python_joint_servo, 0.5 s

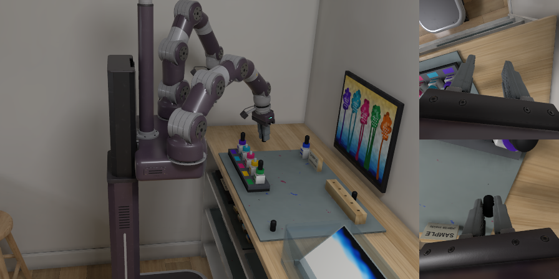R joints -46 45 23 59 -5 43 26, 454 200 108, 17 8 -98, -40 92 1, 19. L joints 45 -3 23 121 0 39 -72, 257 387 204, 0 0 -100, 45 89 0, 46. Torso joints 699. Base. Camera -152 -1610 898, 18 90 -40, 98 -18 4
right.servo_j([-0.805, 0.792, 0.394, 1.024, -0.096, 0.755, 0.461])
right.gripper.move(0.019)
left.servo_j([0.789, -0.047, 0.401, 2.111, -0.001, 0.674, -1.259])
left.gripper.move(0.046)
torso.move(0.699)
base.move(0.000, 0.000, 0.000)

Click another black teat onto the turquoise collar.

right.servo_j([-0.893, 0.406, 0.579, 1.398, -0.227, 0.656, 1.092])
right.gripper.move(0.001)
left.servo_j([0.789, -0.045, 0.401, 2.109, -0.001, 0.674, -1.258])
